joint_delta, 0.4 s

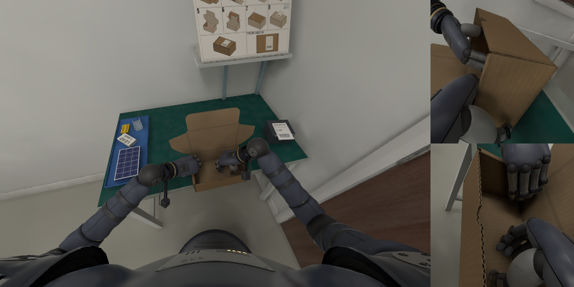R joints 18 20 -33 109 45 -83 -29, 429 -52 768, -2 -5 -100, 32 95 -6, 30, tips 14 24 125, 21 69 125, 4 69 125, -12 70 122, -28 72 109. L joints 2 35 -31 123 35 -51 -47, 442 105 781, 55 3 -83, -18 98 -9, 17, tips 12 -31 123, 20 -64 124, 4 -61 124, -12 -63 121, -27 -70 109. Torso joints 663. Base. Head 0 52. Camera 124 0 1367, 62 0 -79, 0 -100 0

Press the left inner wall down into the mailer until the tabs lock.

R499500495492495500497503t500500500i501504502m500500500r500500500l500500500 L503499501501504496496508t502503501i501497501m500494501r500496500l500500500 B500500500 E500499
